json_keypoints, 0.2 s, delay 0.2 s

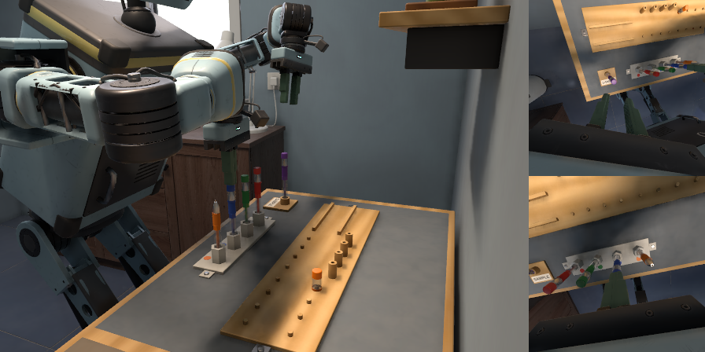R 343 -36 156, 1 1 -100, 0 -100 -1, 0. L 358 272 283, 0 -25 -97, -39 -89 23, 26. Base. Camera 742 -757 414, -39 87 -30, 92 40 -2
{"right": {"points": [342.1, -36.9, 275.9, 342.8, -25.9, 156.0, 342.8, -45.9, 155.9]}, "left": {"points": [358.0, 302.4, 399.1, 349.2, 251.8, 288.2, 367.5, 293.2, 277.6]}, "base": [0.0, 0.0, 0.000]}

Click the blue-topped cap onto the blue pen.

{"right": {"points": [343.8, -36.7, 274.4, 343.2, -26.6, 154.4, 343.2, -46.6, 154.4]}, "left": {"points": [359.8, 301.9, 399.0, 350.9, 251.4, 288.1, 369.2, 292.8, 277.5]}}
